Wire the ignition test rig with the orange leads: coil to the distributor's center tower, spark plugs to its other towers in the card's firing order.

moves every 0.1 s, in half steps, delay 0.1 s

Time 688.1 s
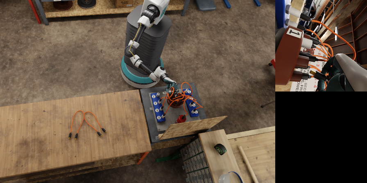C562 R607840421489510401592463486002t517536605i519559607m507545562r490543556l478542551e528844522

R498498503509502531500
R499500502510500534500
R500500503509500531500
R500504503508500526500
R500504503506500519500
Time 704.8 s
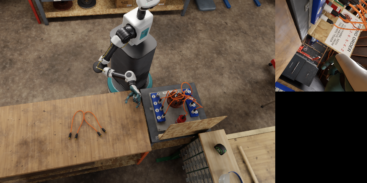C562 R530845400459513410591497459048t515504624i515589624m506544574r490540566l478539560e466863493

B502485493
B501494497
hold
hold
hold
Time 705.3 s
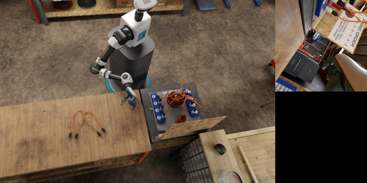C562 R524845396458512410590497457048t515504624i515589624m506544574r490540566l478539560e460864489

hold
hold
hold
hold
hold
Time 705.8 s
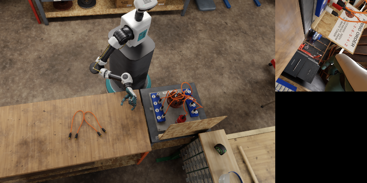C562 R523845396458513410590497457048t515504624i515589624m506544574r490540566l478539560e460863489

R495500496501508488500
R487504488505518476500
R481508481506528465500
R478508476505532459500
R475508477507536456500
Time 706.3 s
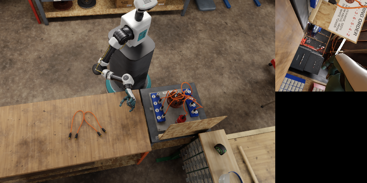C562 R520847393449524418581483444048t515504624i515589624m506544574r490540566l478539560e465867489

R472508477507536456500
R470510476506536455500
R469508475506536455500
R470508476507534456500
R470508476507534456500
